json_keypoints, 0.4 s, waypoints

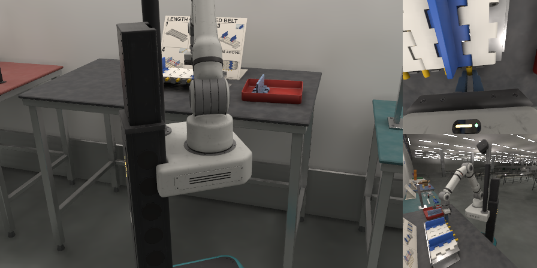R 171 521 59, 0 -1 -100, 83 -56 0, 12. Base. Camera -296 -1187 585, 24 88 -40, 96 -27 -2
{"arm": {"points": [170.7, 521.9, 179.0, 157.5, 529.9, 59.0, 183.7, 512.0, 59.1]}, "base": [0.0, 0.0, 0.000]}

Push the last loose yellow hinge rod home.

{"arm": {"points": [174.0, 526.7, 179.0, 155.2, 539.0, 58.9, 193.1, 513.3, 59.1]}, "base": [-0.2, 0.0, -0.001]}
